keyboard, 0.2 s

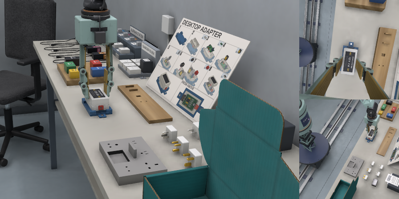R -158 458 1286, 0 100 0, 93 0 36, 55. Camera 525, 1 35 94, 100 -4 0

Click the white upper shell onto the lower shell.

> f1 x10
